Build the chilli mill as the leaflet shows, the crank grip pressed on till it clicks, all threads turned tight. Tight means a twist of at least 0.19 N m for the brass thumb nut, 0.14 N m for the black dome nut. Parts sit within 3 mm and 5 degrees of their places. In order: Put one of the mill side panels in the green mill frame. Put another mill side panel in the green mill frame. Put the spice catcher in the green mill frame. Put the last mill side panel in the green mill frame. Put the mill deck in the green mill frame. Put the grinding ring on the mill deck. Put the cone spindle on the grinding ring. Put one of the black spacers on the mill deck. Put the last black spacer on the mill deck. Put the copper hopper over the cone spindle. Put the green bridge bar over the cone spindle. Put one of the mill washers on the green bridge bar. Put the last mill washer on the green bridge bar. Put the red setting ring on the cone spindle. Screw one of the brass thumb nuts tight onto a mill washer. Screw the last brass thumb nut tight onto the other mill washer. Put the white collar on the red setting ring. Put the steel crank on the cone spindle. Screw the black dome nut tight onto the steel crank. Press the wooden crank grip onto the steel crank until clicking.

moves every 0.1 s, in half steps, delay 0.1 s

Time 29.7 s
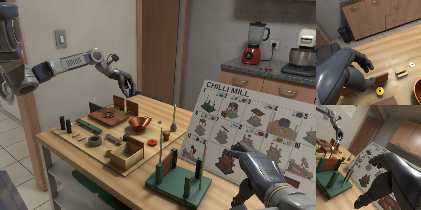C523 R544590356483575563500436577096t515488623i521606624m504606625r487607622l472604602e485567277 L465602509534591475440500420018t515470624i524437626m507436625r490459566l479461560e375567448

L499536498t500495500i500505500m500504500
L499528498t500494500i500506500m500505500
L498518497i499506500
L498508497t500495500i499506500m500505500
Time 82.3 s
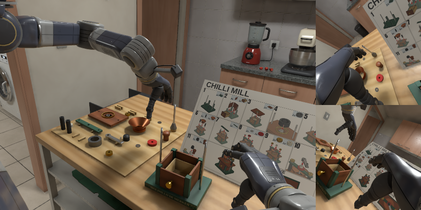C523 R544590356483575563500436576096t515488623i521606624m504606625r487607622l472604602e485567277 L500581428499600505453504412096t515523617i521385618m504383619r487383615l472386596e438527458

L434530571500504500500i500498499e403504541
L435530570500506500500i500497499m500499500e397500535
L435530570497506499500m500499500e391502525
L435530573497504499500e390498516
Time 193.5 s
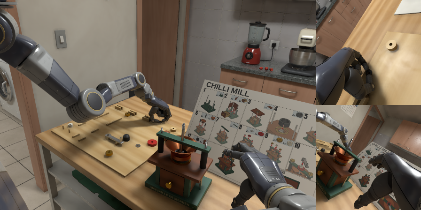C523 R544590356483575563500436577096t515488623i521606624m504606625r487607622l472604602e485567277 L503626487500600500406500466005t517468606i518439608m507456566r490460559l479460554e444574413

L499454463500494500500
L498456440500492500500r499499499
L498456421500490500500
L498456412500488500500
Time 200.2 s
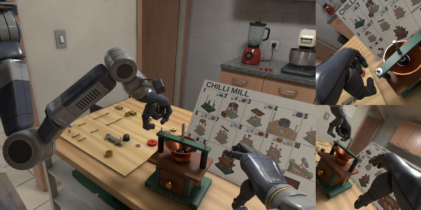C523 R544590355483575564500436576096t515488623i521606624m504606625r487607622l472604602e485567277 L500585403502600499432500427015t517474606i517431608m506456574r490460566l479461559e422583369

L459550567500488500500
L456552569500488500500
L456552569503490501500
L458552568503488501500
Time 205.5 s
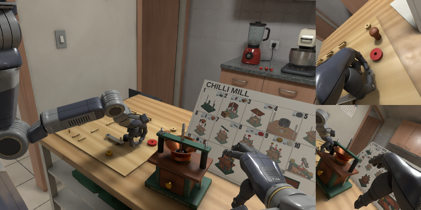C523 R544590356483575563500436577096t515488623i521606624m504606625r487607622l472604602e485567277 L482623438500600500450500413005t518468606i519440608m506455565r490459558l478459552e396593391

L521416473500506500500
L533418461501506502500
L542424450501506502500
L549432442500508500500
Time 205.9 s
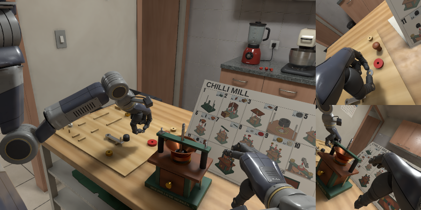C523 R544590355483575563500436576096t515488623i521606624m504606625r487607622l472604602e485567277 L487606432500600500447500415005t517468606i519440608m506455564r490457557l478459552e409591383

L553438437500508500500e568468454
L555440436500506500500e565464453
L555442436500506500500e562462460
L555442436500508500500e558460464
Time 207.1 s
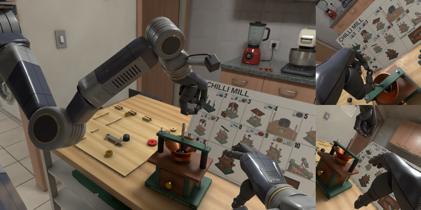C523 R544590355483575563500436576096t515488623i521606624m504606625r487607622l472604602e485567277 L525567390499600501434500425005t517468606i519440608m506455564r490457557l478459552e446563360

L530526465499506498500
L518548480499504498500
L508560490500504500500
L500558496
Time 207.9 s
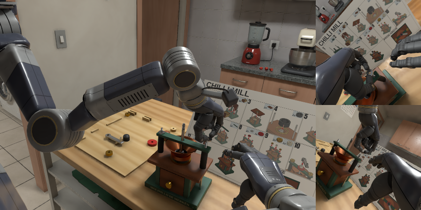C523 R544590355483575563500436576096t515488623i521606624m504606625r487607622l472604602e485567277 L533581381500600501429500430005t517468606i519440608m506455564r490457557l478459552e444566361

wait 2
Lt500497499i500506497
L497498502
hold
L497498502
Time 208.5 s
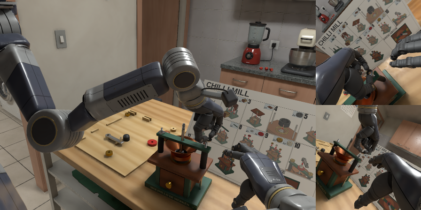C523 R544590355483575563500436576096t515488623i521606624m504606625r487607622l472604602e485567277 L533581381500600501429500430005t517468607i518441608m506455564r490457557l478459552e443566361

hold
hold
L495500503499500498500
L493502504496500498500
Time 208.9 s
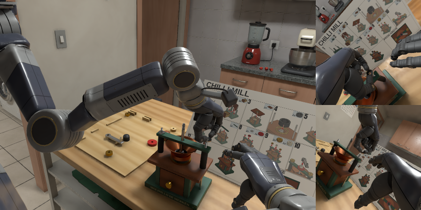C523 R544590355483575563500436576096t515488623i521606624m504606625r487607622l472604602e485567277 L533581381500600500429500430005t517468607i518441608m506455564r490457557l478459552e443566361

L493504504493500497500e495502496
L495504503
L496506500496500498500
L497508502
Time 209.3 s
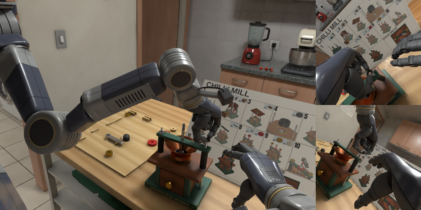C523 R544590355483575563500436576096t515488623i521606624m504606625r487607622l472604602e485567277 L532582381501600497429499430005t517468607i518441608m506455564r490457557l478459552e442566361

L497508502
L497508502
L497508502
L497508502
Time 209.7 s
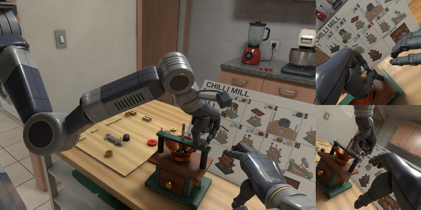C523 R544590355483575563500436576096t515488623i521606624m504606625r487607622l472604602e485567277 L532584381502600496429499430005t517468607i518441608m506455564r490457557l478459552e441568361

L497510502
L497510502
L498506501
L498502501
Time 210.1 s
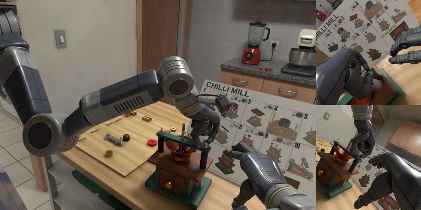C523 R544590355483575563500436576096t515488623i521606624m504606625r487607622l472604602e485567277 L532586381502600496429499430005t517468607i518441608m506455564r490457557l478459552e441569362

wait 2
Lt500498499i500502499
Lt501500500i500501500
Lt500502500i500498500
Lt500503500i500497500
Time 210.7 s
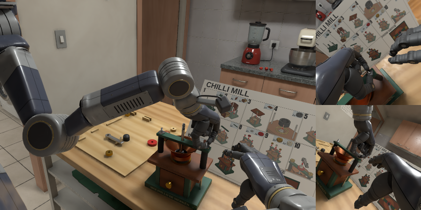C523 R544590355483575563500436576096t515488623i521606624m504606625r487607622l472604602e485567277 L532587381502600496429499430005t517468607i518441608m506455564r490457557l478459552e440569362

Lt499505500i499493500m500500501r500500501l500500501
Li499494500m500501505r500500503l501502503
Lt500502499m500500506r500500504
Lm500500506r500502506l500502503
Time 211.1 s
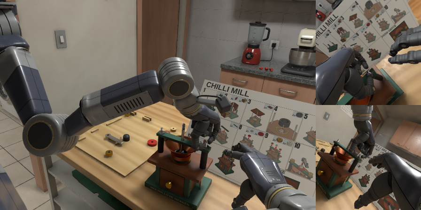C523 R544590355483575563500436576096t515488623i521606624m504606625r487607622l472604602e485567277 L532587381502600496429499430013t517473607i517434608m506456567r490458559l479460554e440569362

Lm500500505l500501503
Lm500501504l500500502
Lr500500502l500500502
hold
Ll500500502
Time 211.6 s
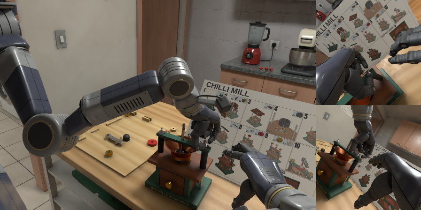C523 R544590355483575563500436576096t515488623i521606624m504606625r487607622l472604602e485567277 L532587381502600496429499430013t517473606i517433608m506457574r490459565l478461558e440569362

L496492500
L496478500
L497474502
hold
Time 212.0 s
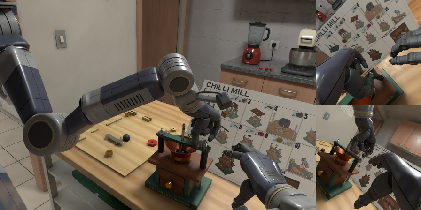C523 R544590355483575563500436576096t515488623i521606624m504606625r487607622l472604602e485567277 L532584381502600496429499430013t517473606i517433608m506457574r490459565l478461559e441568361

L498496501
L498498501
hold
Lt500500501i500498502m500500501
Lt501506509i499491511m499499512
Lt502520517i500477517m498487534
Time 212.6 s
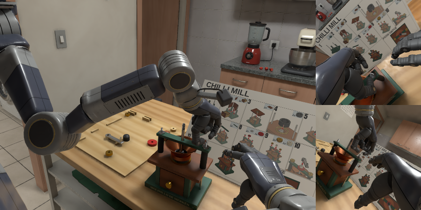C523 R544590355483575563500436576096t515488623i521606624m504606625r487607622l472604602e485567277 L532583381502600496429499430013t517473606i517433608m506457574r490459565l478461559e442567361

Lt501530516i504468513m499456547
Lt498531507i504475505m501442537
Lt497519500i506488500m502453516
Lt497510498i504495499m502474502
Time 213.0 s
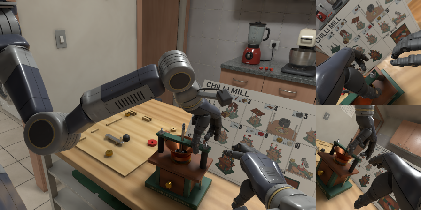C523 R544590355483575563500436576096t515488623i521606624m504606625r487607622l472604602e485567277 L532583381502600496429499430065t518498625i519403626m504432618r490459565l478461559e442567361

Li503497499
hold
hold
hold
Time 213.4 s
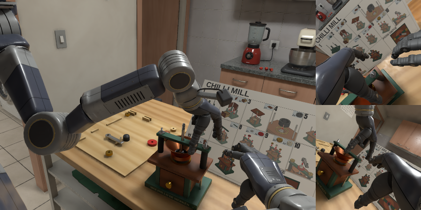C523 R544590355483575563500436576096t515488623i521606624m504606625r487607622l472604602e485567277 L532583381502600496429499430096t515512623i523396625m507394625r490459565l478461559e442567361

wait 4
L496470500500502500500
L496440500500506500500
L496422505502510499500
L494416509503510501500t500491502i500504501m500504500
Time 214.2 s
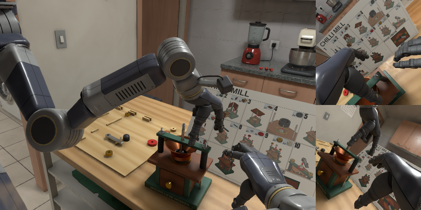C523 R544590355483575563500436576096t515488623i521606624m504606625r487607622l472604602e485567277 L532575381502600496427499432096t515512623i523396625m507394625r490459565l478461559e444565361

L487428517501512502500t500483502i500512501m500512500
L483450529500514500500t500484501i500510500e516480499
L474480546500518500500t500489500m500511500
L467508558500522500500t500490500i500506499m500512500
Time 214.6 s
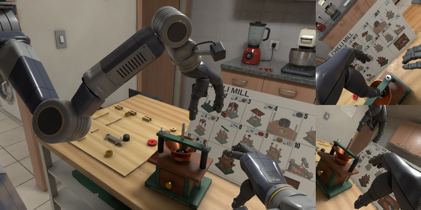C523 R544590355483575563500436576096t515488623i521606624m504606625r487607622l472604602e485567277 L530561386502600497420499439075t515496625i523408626m507405625r490459565l478461559e448559360

L463534565500522500500t500494500i500510500m500512500
L460548572503522501500t500494500i500511500m500511500
L460556572503520501500i500504500m500505500
L459558570500520500500t500497500i500504500m500503500
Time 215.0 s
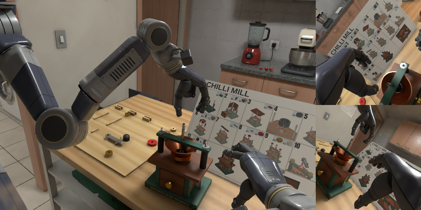C523 R544590355483575563500436576096t515488623i521606624m504606625r487607622l472604602e485567277 L522570401500600498411500454055t515488625i523418626m507419626r490459565l478461559e445567366

L459558570500520500500t500499500i500501500
L461556571502520499500t500495499i500504499m500504499r500500498l501499498
L461556571502520499500t500499500i500501500m500502500r500501501l501500500e476528534
L460558572503520501500m499500500e477524531
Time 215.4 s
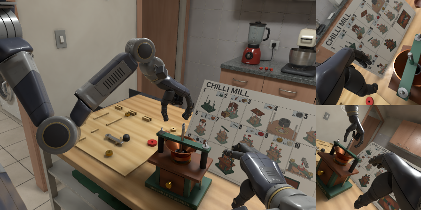C523 R544590355483575563500436576096t515488623i521606624m504606625r487607622l472604602e485567277 L514583416500600499405500468048t515485624i523421625m507422625r490459565l479461558e438577375

L459558570503520501500m500498500l500500501
L460558572500518500500m500499500
L461558571500518500500
L460556569502520499500
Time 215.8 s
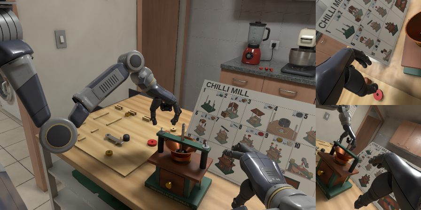C523 R544590355483575563500436576096t515488623i521606624m504606625r487607622l472604602e485567277 L505596432500600499401499483050t515486625i523421626m506421625r491460566l479461559e433582382

L463554565502520499500
L466550559502516499500
L473538547502514499500
L480526533500510500500
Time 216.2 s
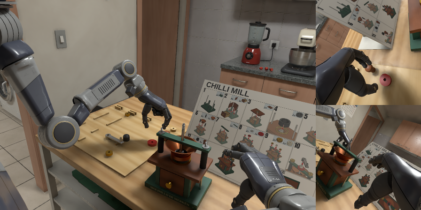C523 R544590356483575563500436576096t515488623i521606624m504606625r487607622l472604602e485567277 L498608446500600500400500497050t515486625i523421626m506421625r491460566l479461559e430584390

L489514516
hold
hold
L497498499
L498502497
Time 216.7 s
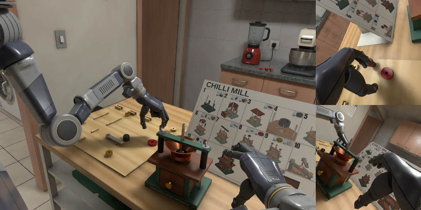C523 R544590356483575563500436576096t515488623i521606624m504606625r487607622l472604602e485567277 L496610449500600500400500500050t515486625i523421626m506421625r491460566l479461559e431585392

L499516479e488506484
L499532461
L499540463
L496542479t500496500i500504500m500504500
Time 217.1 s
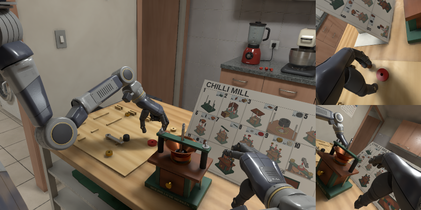C523 R544590356483575563500436577096t515488623i521606624m504606625r487607622l472604602e485567277 L496614445500600500400500500050t515486625i523421626m506421625r491460566l479461559e427586389

L498538492t500495500i500505500m500505500
L499530498500500500500t500495500i500506500m500505500
L500516500t500495500i500506500m500505500
Lt500495500i500506500m500505500
